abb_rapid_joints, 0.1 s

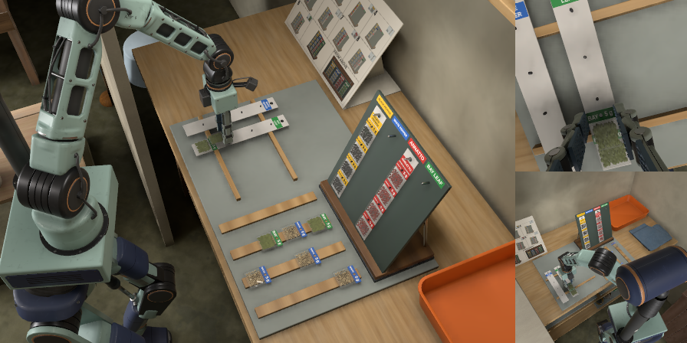R joints -67 39 -27 107 26 41 7, 364 344 64, 0 0 -100, 31 -95 0, 36. Torso joints 383. Base. Camera 416 -723 1303, 2 60 -80, 100 -7 -3
MoveAbsJ [-66.9,38.9,-27.0,106.5,26.3,40.8,6.6], vmax, fine, tool0;
g_MoveTo 35.7;
Set_torso [383.4];
Set_base [0.0,0.0,0.0];

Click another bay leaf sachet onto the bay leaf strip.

MoveAbsJ [-66.5,39.2,-27.0,105.9,26.3,41.0,6.5], vmax, fine, tool0;
g_MoveTo 31.0;
Set_base [0.1,0.1,0.0];
